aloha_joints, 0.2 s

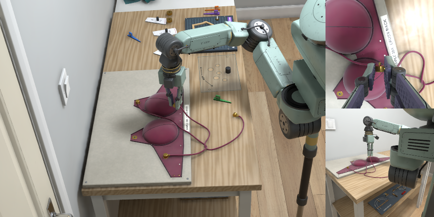R joints 87 109 -71 104 -66 104 142, 607 -225 112, -2 -1 -100, -88 47 1, 15. Torso joints 575. Base. Camera 798 1261 1366, -7 -76 -65, -98 16 -8
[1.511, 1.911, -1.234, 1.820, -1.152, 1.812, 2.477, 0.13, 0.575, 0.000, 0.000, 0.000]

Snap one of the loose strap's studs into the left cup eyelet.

[1.405, 1.871, -1.274, 1.650, -1.181, 1.769, 2.374, 0.11, 0.575, 0.000, 0.000, 0.000]
